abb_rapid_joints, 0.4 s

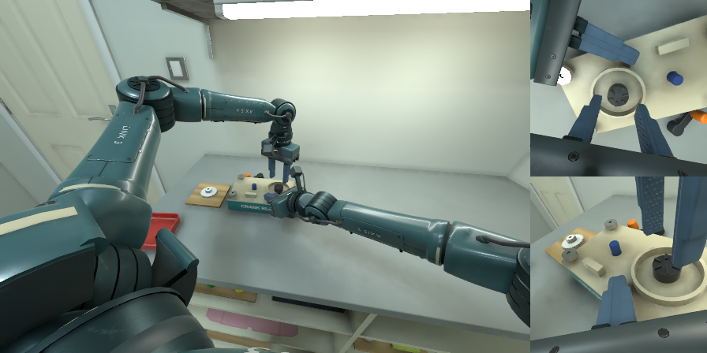R joints 88 -14 -111 67 -98 6 -163, 451 323 65, 18 89 -43, 98 -21 -2, 0. L joints 119 50 -125 86 -70 80 29, 511 325 113, 1 -1 -100, 1 100 -1, 43. Torso joints 333. Base. Head 39 34. Camera 97 54 441, 65 52 -55, 62 -78 0
T_ROB_R: MoveAbsJ [88.1,-14.0,-111.1,66.7,-98.3,5.9,-163.3], vmax, fine, tool0;
T_ROB_R: g_MoveTo 0.0;
T_ROB_L: MoveAbsJ [119.4,49.7,-124.9,85.9,-70.3,79.7,28.6], vmax, fine, tool0;
T_ROB_L: g_MoveTo 42.8;
Set_torso [333.4];
Set_base [0.0,0.0,0.0];
Set_head [38.6,33.7];

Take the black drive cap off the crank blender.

T_ROB_R: MoveAbsJ [88.0,-15.0,-112.6,65.9,-93.7,7.2,-166.8], vmax, fine, tool0;
T_ROB_R: g_MoveTo 0.3;
T_ROB_L: MoveAbsJ [113.3,50.3,-122.6,85.8,-73.7,76.8,29.1], vmax, fine, tool0;
Set_torso [332.0];
Set_base [-0.1,0.0,0.0];
Set_head [38.4,33.7];
